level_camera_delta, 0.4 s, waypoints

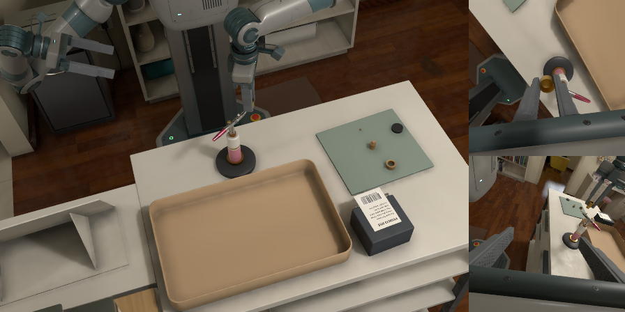R -434 1034 1138, 90 44 9, 20 -22 -95, 128. L -45 1078 995, 0 100 1, -16 1 -99, 27. Base. Camera 2189, -6 80 60, 100 8 0

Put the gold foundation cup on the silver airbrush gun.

L468502495499495500490 B500500500
